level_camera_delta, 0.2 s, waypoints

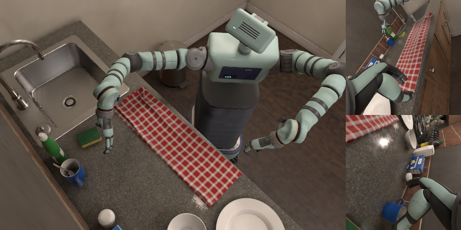R -263 994 484, -50 87 -8, 40 15 -90, 81, tips 13 -23 96, 18 102 97, 4 102 98. L 348 1036 455, -1 100 0, 99 1 13, 29, tips 13 -19 105, 18 -60 105, 4 -60 105. Camera 1159, 2 86 51, 100 -2 0

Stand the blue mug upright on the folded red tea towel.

R474527466495517507500t500500500m500500500 L500501499500500500501t500501500i500501500
